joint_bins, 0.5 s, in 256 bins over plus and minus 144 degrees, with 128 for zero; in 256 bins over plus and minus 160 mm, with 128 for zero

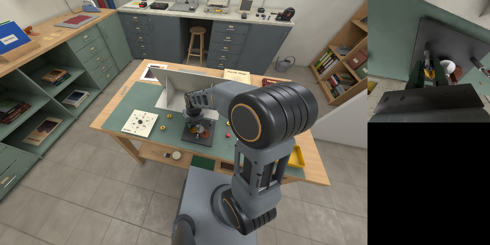R joints -36 19 115 0 46 7, 388 233 65, 0 0 -100, 47 -88 0, 23. Torso joints 474. Camera 9 184 630, 55 14 -83, 25 -97 0

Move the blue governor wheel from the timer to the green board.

128 128 128 128 128 128 0 128
